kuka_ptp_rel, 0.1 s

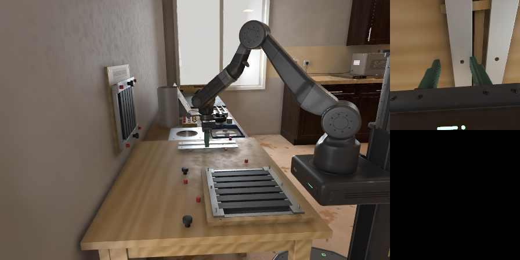R joints 31 54 76 0 51 -30, 511 -347 43, 0 0 -100, -1 -100 0, 50. Torso joints 459. Base. Camera 591 824 464, -2 -96 -29, -100 3 -3

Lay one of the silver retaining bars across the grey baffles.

PTP_REL {A1 0.33, A2 0.51, A3 -0.95, A4 0.00, A5 0.44, A6 -0.33}
